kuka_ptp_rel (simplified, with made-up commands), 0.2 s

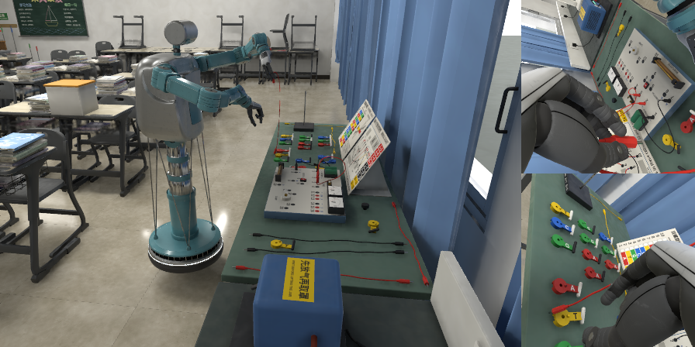R joints 80 33 -91 114 42 -51 38, 469 -10 215, 21 5 -98, 58 80 17, 17, tips 15 24 124, 15 69 125, 7 43 74. L joints 103 28 -73 90 90 -67 -29, 543 39 448, 45 4 -89, -9 100 0, 5, tips 15 -36 124, 24 -55 125, 6 -57 124. Torso joints 378. Base. Camera 743 -1997 759, -12 91 -39, 99 13 0

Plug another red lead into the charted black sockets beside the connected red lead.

R: PTP_REL {A1 3.06, A2 -5.99, A3 -1.52, A4 -1.90, A5 0.28, A6 -3.56, A7 -4.25}
R: GRIP(17.2)
L: PTP_REL {A1 3.63, A2 -2.15, A3 2.25, A4 -4.69, A5 2.79, A6 -4.04, A7 -1.64}
L: GRIP(0.0)
L: SET_middle({middle_x 0.3, middle_y -0.9, middle_z 0.7})
